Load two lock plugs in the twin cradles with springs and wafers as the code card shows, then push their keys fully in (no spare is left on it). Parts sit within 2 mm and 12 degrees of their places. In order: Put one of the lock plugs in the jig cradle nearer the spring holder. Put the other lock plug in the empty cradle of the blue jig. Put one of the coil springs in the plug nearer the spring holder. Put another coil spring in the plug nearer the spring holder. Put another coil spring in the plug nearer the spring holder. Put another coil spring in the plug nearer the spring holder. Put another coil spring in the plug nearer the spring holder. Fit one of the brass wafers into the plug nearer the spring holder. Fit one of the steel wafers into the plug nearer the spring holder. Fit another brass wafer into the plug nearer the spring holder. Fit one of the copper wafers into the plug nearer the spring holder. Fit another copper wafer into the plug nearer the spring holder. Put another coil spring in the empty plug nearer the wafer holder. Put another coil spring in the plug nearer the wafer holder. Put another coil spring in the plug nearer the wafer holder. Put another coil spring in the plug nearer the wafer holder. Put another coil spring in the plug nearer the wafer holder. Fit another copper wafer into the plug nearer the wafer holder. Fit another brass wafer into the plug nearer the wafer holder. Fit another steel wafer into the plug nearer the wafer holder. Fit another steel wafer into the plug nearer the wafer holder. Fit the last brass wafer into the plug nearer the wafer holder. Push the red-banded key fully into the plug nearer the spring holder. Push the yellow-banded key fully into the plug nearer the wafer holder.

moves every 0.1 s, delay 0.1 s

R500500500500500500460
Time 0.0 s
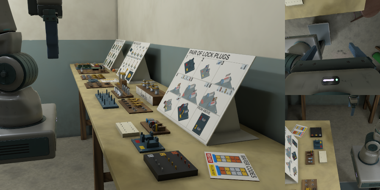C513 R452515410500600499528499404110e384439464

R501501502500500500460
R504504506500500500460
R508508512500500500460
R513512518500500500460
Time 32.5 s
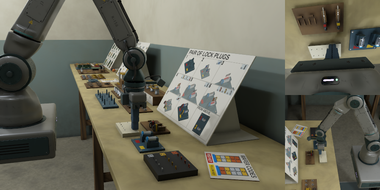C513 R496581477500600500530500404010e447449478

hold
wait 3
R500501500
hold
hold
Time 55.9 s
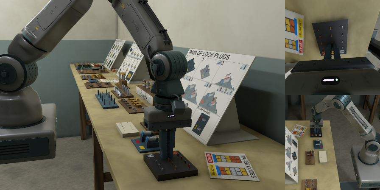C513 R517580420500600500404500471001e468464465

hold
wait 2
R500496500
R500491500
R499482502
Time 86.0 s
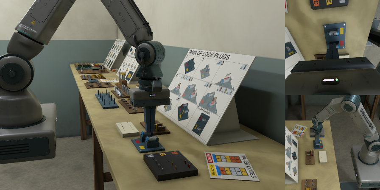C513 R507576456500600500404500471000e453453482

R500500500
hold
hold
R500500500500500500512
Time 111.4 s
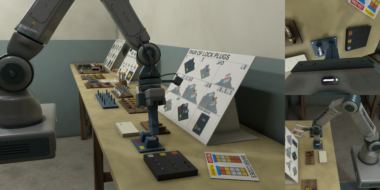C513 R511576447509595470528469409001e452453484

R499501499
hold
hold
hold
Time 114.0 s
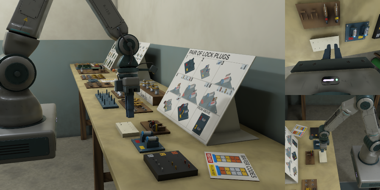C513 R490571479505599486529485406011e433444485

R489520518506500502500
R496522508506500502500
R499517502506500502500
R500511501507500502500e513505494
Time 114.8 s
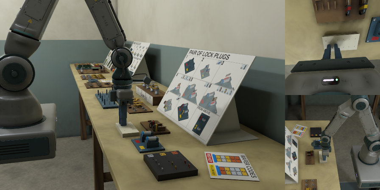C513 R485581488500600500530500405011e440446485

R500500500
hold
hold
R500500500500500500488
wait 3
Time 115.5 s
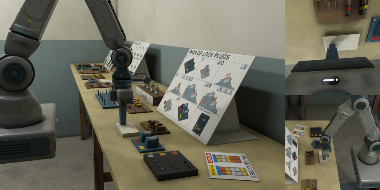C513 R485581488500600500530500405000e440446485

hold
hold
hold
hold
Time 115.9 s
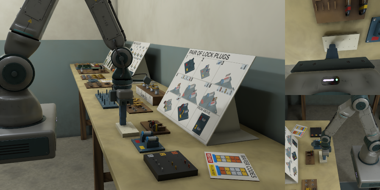C513 R485581488500600500530500405000e441446485

hold
hold
R500500500500500500512
hold
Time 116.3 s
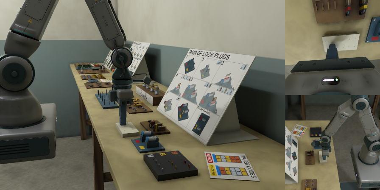C513 R485581488500600500530500405000e441446485

hold
hold
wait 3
R500500501
hold
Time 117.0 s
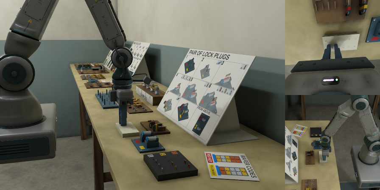C513 R485581488500600500530500405012e441446485

hold
hold
R500500500500500500488
hold
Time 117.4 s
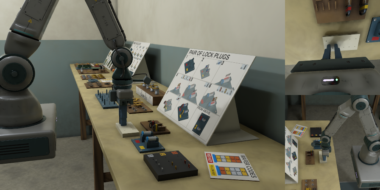C513 R485581488500600500530500405012e441446485

hold
hold
hold
hold
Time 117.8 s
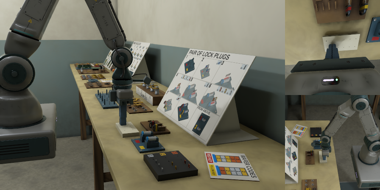C513 R485582488500600500530500405001e441446485

R500496500
R500490499
R501481497498500499500
R504476493495500499500
R513479482494500498500
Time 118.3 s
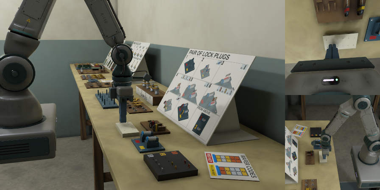C513 R485578488501600499530499405001e437445484

R522486469494500498500
R529494458494500498500
R532498454494500499500
R533500453494500498500
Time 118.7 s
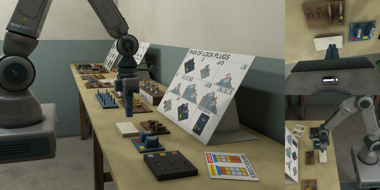C513 R492571477503600491530490405001e435444483

R532500453493500498500
R530500456493500498500
R527501461493500498500
R521504469494500497500
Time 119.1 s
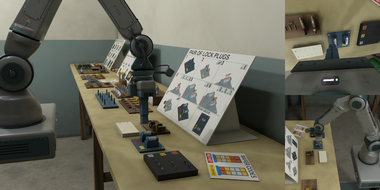C513 R505571458505598482529481406001e445448481

R515507477494500497500
R508509487494500498500
R504509494494500498500
R501507498
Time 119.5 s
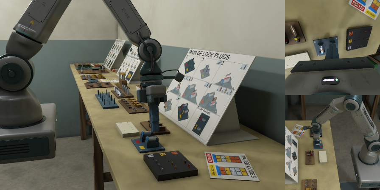C513 R512574448508596474529473408001e451451482

R500504499498500499500
R500503499
hold
R499501500
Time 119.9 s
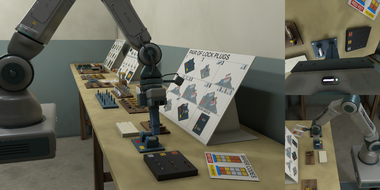C513 R512576447509595471528469409001e453453485

R498501499
hold
R500500499
R501500500
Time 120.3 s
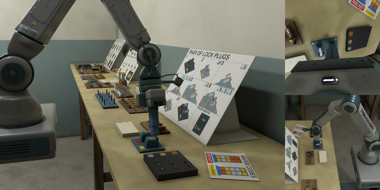C513 R511576447509595471528469409001e453453485

hold
hold
R500500500
hold
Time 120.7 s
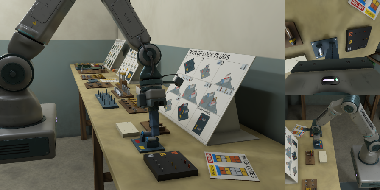C513 R512576447509595471528469409001e453453485

hold
R500500500500500500511
hold
hold
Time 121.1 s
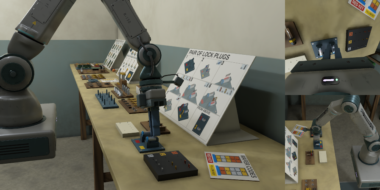C513 R512576447509595471528469409012e453453485

hold
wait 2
R500495500
R500491499500501500500
R502488494502508499500
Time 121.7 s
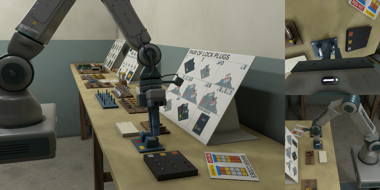C513 R512575447509595471528469409012e452452484

R505488488503515499500
R508492482504519498500
R509497480504520498500
R509500479504520498500
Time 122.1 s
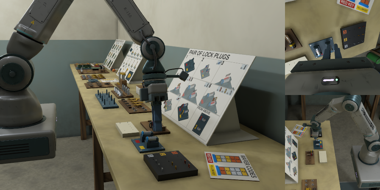C513 R513571443506596473512472405012e452452482

R510500479504520498500
R510500479504520498500
R510500479504520498500
R510500479504520498500
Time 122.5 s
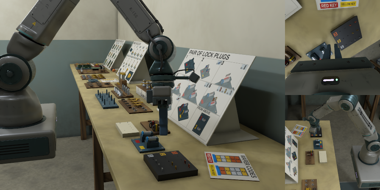C513 R517571435502597477484478404012e457455478

R510500479504520498500
R510500479504520498500
R510501479504520498500
R510500479504520498500
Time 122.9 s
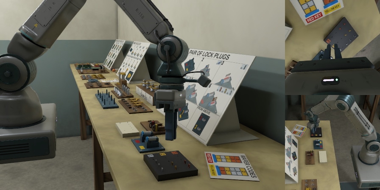C513 R521571426499598483457484411012e463459473

R510500479504520498500
R510500479504520498500e513513490
R510502479504520498500
R510506481503520497500
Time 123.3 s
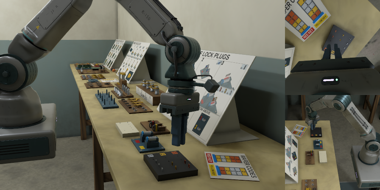C513 R525571418497599489433490426012e468464468

R509511484503520497500
R505516491504520498500
R502519496504520498500
R501515500504520498500
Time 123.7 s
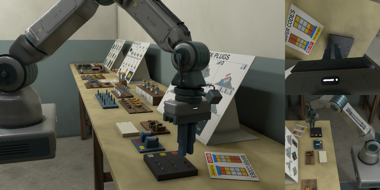C513 R528575411498600495415495448012e473470464

R500510501504519498500
R500505501503512498500
R500502500501505499500
hold
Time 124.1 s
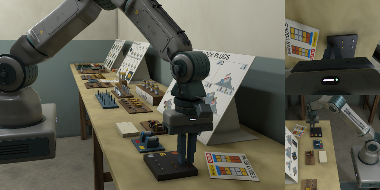C513 R528580411500600500405500470012e475472462

hold
hold
R500500500500499500488
hold
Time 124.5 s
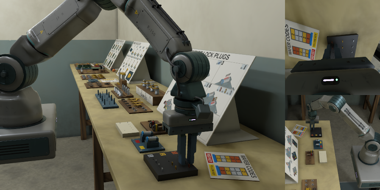C513 R529580411500600500404500471012e475472462

hold
hold
hold
hold
R500496500
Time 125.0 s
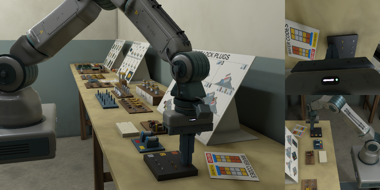C513 R529580411500600500405500470000e475472462

R499491501
R499483502
R496479506
R489481517
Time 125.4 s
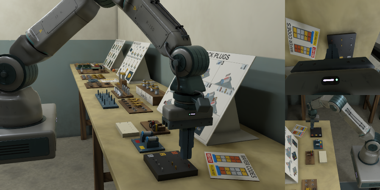C513 R528576412500600500405500470000e474470462

R480489529
R474495538
R472498541
R473499539
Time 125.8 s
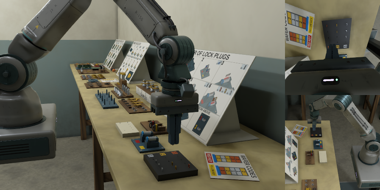C513 R519571426501600500405501470000e464460471

R475500536
R479501531
R482501527
R486502521
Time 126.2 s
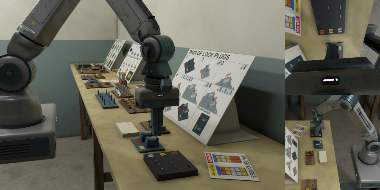C513 R510572439501600500405501470000e456454477

R490504515
R494506508
R498506503
R500505501
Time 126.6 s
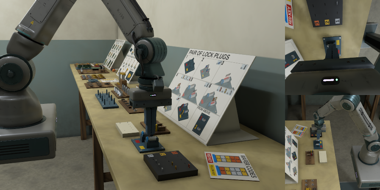C513 R507573443501600500405501470000e454453478

R500504500
hold
R499502499
R498502499
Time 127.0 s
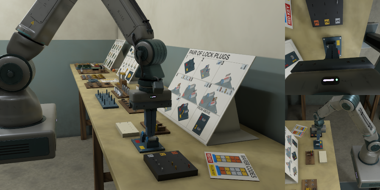C513 R507574443501600500405501470000e455454478

hold
R499503499
R501502499
R501501499
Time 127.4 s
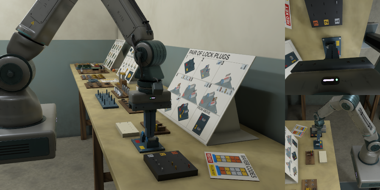C513 R507575443501600500405501470000e455454478

R500501500
R500502500
R500502500
hold
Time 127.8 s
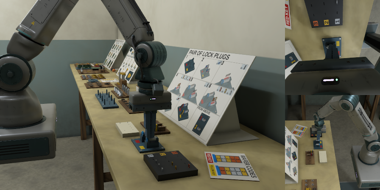C513 R507576443500600500405501470000e456454478

hold
R500500500500500500512
hold
hold
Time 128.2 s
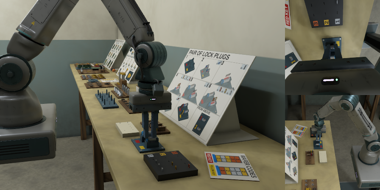C513 R507576443500600500405500470012e456454478

hold
hold
hold
R500496500
R501491498
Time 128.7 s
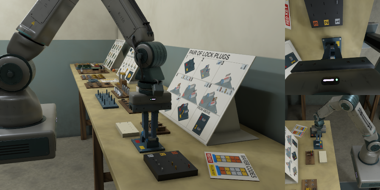C513 R507576443500600500405501470012e456454478

R505489488
R510491475
R516495461
R519498453
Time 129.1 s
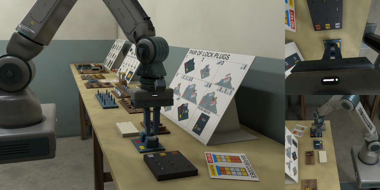C513 R510572436500600500405500470012e457455474

R520500449e524518479
R519501451
R517504457
R514509465
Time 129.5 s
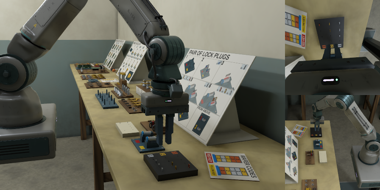C513 R517572417500600500405500470012e467463465

R509516478
R504520491
R501517498
R500511500
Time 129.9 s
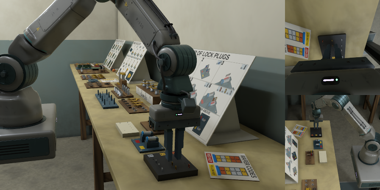C513 R520577409500600501405500470012e471467461

R500505500
hold
hold
hold
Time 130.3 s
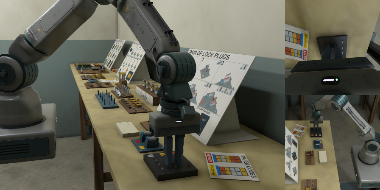C513 R520580409500600500405500470012e472469461

hold
R500500500500501500488
hold
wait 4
R500495500
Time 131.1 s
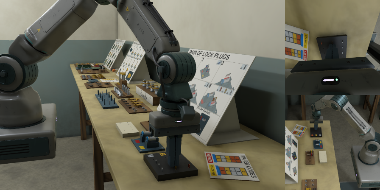C513 R520580409500600500404500471000e472469461

R499489501
R498481505
R495477512
R490482528
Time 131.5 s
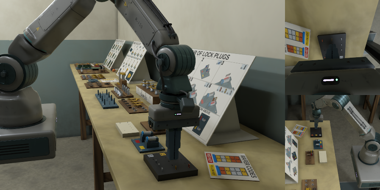C513 R520574411500600500404500471000e469465463

R485491542
R482498550
R482499549
R484500544
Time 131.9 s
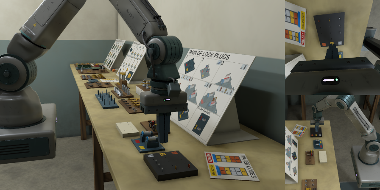C513 R514572427501600500404501471000e462459470

R486500538
R489502530
R491503523
R495506514
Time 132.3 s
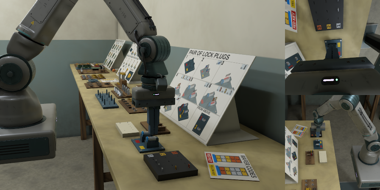C513 R509572441501600500404501471000e455454478

R498507506
R500506501
R501504499
R500502499
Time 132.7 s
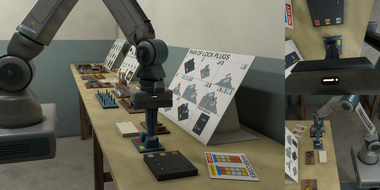C513 R508574444500600500404500471000e456454479

hold
R499502499
R498502499
R499502499
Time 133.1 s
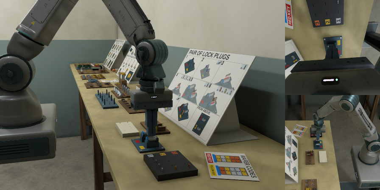C513 R508574443500600500404501471000e455454479

R501502499
R501502500
R501502500
hold
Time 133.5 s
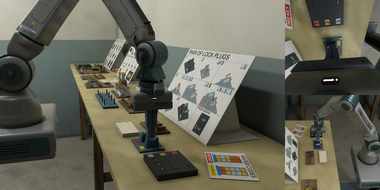C513 R508576443500600500404500471000e456455479

R500501500
hold
hold
hold
